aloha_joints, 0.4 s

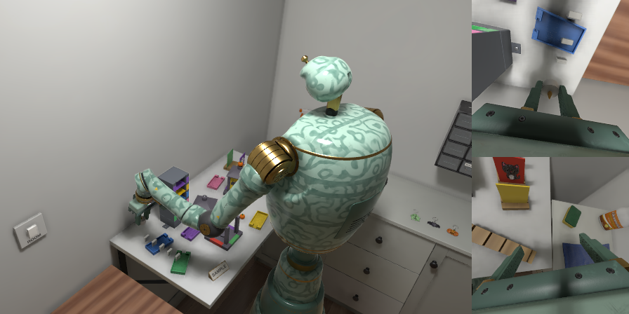R joints -14 25 0 128 35 -94 7, 370 -340 139, 56 -16 -82, 44 -78 45, 110. L joints 19 19 16 83 50 -115 36, 455 460 95, 19 7 -98, -27 96 1, 32. Torso joints 500. Base. Camera -544 882 1082, 63 -56 -54, -63 -77 7
[0.339, 0.328, 0.284, 1.446, 0.878, -2.005, 0.621, 0.29, -0.249, 0.429, 0.000, 2.238, 0.613, -1.635, 0.128, 1.00, 0.500, 0.000, 0.000, 0.000]

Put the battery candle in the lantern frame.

[0.145, 0.235, 0.374, 1.872, 1.163, -2.454, 0.629, 0.25, -0.250, 0.429, 0.001, 2.239, 0.613, -1.635, 0.128, 1.00, 0.500, 0.000, 0.000, 0.000]
